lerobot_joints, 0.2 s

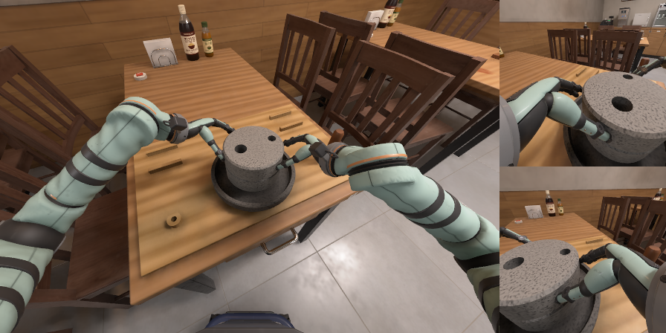R joints 56 52 -26 132 63 -89 126, 554 -88 123, 19 69 -70, 97 -26 1, 73, tips 21 -3 105, 22 74 108, 4 89 105. L joints 63 48 -24 107 92 -74 73, 590 60 123, -18 -67 -72, -96 27 -1, 81, tips 20 9 104, 22 -87 105, 4 -90 105. Torso joints 93. Base. Head 0 31. Camera 264 -1 442, 62 0 -78, 0 -100 0
{"right_j1.pos": 56.0, "right_j2.pos": 51.9, "right_j3.pos": -25.8, "right_j4.pos": 131.9, "right_j5.pos": 63.3, "right_j6.pos": -89.4, "right_j7.pos": 125.7, "right_grip.pos": 90, "right_thumb_x.pos": 21.2, "right_thumb_y.pos": -3.2, "right_thumb_z.pos": 105.3, "right_index_x.pos": 21.9, "right_index_y.pos": 74.4, "right_index_z.pos": 107.9, "right_middle_x.pos": 3.8, "right_middle_y.pos": 89.4, "right_middle_z.pos": 105.1, "left_j1.pos": 63.4, "left_j2.pos": 47.8, "left_j3.pos": -24.2, "left_j4.pos": 107.3, "left_j5.pos": 92.1, "left_j6.pos": -74.0, "left_j7.pos": 73.2, "left_grip.pos": 100, "left_thumb_x.pos": 20.2, "left_thumb_y.pos": 8.8, "left_thumb_z.pos": 103.9, "left_index_x.pos": 22.4, "left_index_y.pos": -86.6, "left_index_z.pos": 105.1, "left_middle_x.pos": 3.9, "left_middle_y.pos": -90.1, "left_middle_z.pos": 105.2, "t1.pos": 93.4, "forward.pos": 0.0, "left.pos": 0.0, "turn_left.pos": 0.0, "pan.pos": 0.1, "tilt.pos": 31.1}

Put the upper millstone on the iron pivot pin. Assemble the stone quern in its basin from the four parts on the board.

{"right_j1.pos": 56.1, "right_j2.pos": 55.1, "right_j3.pos": -23.1, "right_j4.pos": 132.8, "right_j5.pos": 67.5, "right_j6.pos": -89.0, "right_j7.pos": 125.2, "right_grip.pos": 58, "right_thumb_x.pos": 22.3, "right_thumb_y.pos": 12.5, "right_thumb_z.pos": 106.8, "right_index_x.pos": 20.3, "right_index_y.pos": 63.9, "right_index_z.pos": 107.9, "right_middle_x.pos": 3.8, "right_middle_y.pos": 87.8, "right_middle_z.pos": 105.1, "left_j1.pos": 64.3, "left_j2.pos": 49.8, "left_j3.pos": -23.1, "left_j4.pos": 106.3, "left_j5.pos": 95.5, "left_j6.pos": -74.8, "left_j7.pos": 72.3, "left_grip.pos": 67, "left_thumb_x.pos": 25.8, "left_thumb_y.pos": -14.1, "left_thumb_z.pos": 106.5, "left_index_x.pos": 21.8, "left_index_y.pos": -72.0, "left_index_z.pos": 107.7, "left_middle_x.pos": 3.8, "left_middle_y.pos": -90.3, "left_middle_z.pos": 105.2, "t1.pos": 93.5, "forward.pos": 0.1, "left.pos": 0.2, "turn_left.pos": 0.0, "pan.pos": 0.1, "tilt.pos": 31.1}
